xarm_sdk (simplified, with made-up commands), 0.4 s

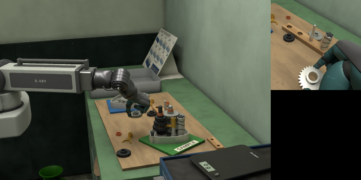R 591 -88 107, -13 34 -93, 96 26 -4, 21, tips 14 17 122, 16 74 123, 7 33 70, -8 29 64, -17 31 56. Base. Camera 305 -1556 695, 18 93 -31, 98 -20 -4
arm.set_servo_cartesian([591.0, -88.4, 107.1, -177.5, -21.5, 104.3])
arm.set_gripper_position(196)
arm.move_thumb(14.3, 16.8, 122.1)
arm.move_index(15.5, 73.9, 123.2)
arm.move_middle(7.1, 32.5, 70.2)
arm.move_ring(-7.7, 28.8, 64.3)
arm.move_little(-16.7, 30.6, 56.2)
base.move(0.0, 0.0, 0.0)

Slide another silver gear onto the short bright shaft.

arm.set_servo_cartesian([604.9, 6.4, 131.8, -178.0, -21.9, 107.6])
arm.set_gripper_position(60)
arm.move_thumb(16.3, 39.5, 116.1)
arm.move_index(17.9, 51.1, 119.1)
arm.move_middle(7.2, 32.1, 70.7)
arm.move_ring(-8.1, 29.3, 63.2)
arm.move_little(-16.1, 30.6, 57.1)
base.move(0.1, -0.1, 0.0)
